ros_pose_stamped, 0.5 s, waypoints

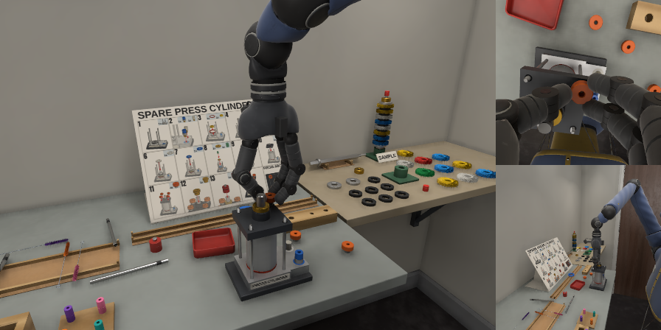R 548 64 962, 0 0 -100, 6 -100 0, 13, tips 0 -18 176, 15 19 178, -15 15 177. Base. Camera 56 308 1234, 86 -36 -36, -39 -92 -2
pose: {position: {x: 0.5480, y: 0.0635, z: 0.9620}, orientation: {x: 0.999, y: 0.032, z: -0.003, w: 0.001}}
gripper: {position: 0.0126}
thumb: {thumb_x: 0.0000, thumb_y: -0.0181, thumb_z: 0.1756}
index: {index_x: 0.0152, index_y: 0.0186, index_z: 0.1776}
middle: {middle_x: -0.0152, middle_y: 0.0153, middle_z: 0.1768}
base: {forward: 0.0000, left: 0.0000, turn_left: 0.000}

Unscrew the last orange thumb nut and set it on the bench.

pose: {position: {x: 0.5492, y: 0.0627, z: 0.9607}, orientation: {x: 0.987, y: -0.158, z: -0.001, w: 0.001}}
gripper: {position: 0.0168}
thumb: {thumb_x: 0.0000, thumb_y: -0.0206, thumb_z: 0.1759}
index: {index_x: 0.0152, index_y: 0.0219, index_z: 0.1776}
middle: {middle_x: -0.0152, middle_y: 0.0181, middle_z: 0.1770}
base: {forward: -0.0001, left: 0.0000, turn_left: 0.000}
